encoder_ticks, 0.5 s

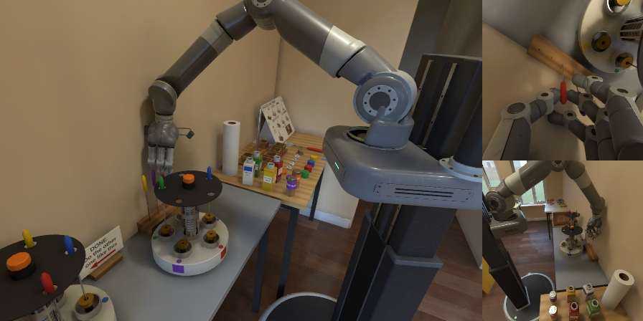R joints 33 55 23 85 -37 46 -112, 684 -186 225, 11 1 -99, -15 99 0, 8, tips 0 -15 177, 30 24 178, 0 16 179, -30 -13 159. Torso joints 934. Base. Camera 369 643 677, 3 -90 -44, -100 -6 5
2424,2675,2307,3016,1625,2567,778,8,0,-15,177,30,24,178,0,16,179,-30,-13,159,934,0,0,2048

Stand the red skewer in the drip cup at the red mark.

2423,2681,2307,3004,1624,2575,773,0,0,-11,176,30,24,179,0,3,173,-30,-15,154,934,0,0,2048
